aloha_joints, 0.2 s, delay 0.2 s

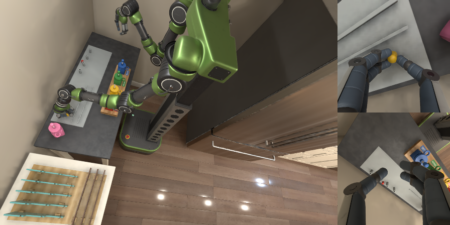R joints 16 -2 138 -14 -98 -165, 417 -348 1152, 0 0 -100, -79 61 0, 22, tips 0 -20 146, 12 19 147, -12 19 147. L joints -2 18 64 -34 -65 -110, 594 255 868, -3 -5 -100, 53 84 -6, 8, tips 0 13 145, 12 -12 147, -12 -11 147. Torso joints 788. Base. Camera 213 655 2012, -24 -46 -85, -94 -13 33
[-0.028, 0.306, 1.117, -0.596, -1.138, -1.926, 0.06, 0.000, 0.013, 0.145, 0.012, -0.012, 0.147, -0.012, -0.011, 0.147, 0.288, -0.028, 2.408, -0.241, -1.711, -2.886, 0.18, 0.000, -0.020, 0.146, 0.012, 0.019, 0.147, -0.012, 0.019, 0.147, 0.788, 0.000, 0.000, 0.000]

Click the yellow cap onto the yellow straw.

[-0.050, 0.242, 1.432, -0.549, -1.347, -2.072, 0.00, 0.000, 0.007, 0.143, 0.012, -0.007, 0.145, -0.012, -0.008, 0.145, 0.289, -0.029, 2.409, -0.240, -1.711, -2.886, 0.18, 0.000, -0.020, 0.146, 0.012, 0.020, 0.147, -0.012, 0.019, 0.147, 0.789, 0.000, 0.000, 0.000]
